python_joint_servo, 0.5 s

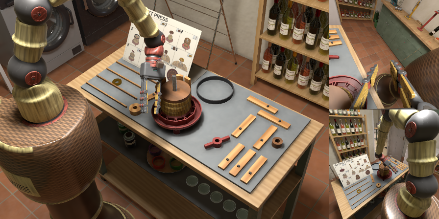R joints 28 23 40 95 -39 65 -51, 281 -311 211, -70 -27 -66, -63 66 40, 39. Torso joints 409. Base. Camera -622 -974 1315, 59 39 -71, 49 -87 -7
arm.servo_j([0.491, 0.394, 0.700, 1.656, -0.679, 1.132, -0.885])
arm.gripper.move(0.039)
torso.move(0.409)
base.move(0.000, 0.000, 0.000)

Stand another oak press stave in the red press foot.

arm.servo_j([0.930, 0.489, 0.581, 1.499, -0.158, 1.061, -1.312])
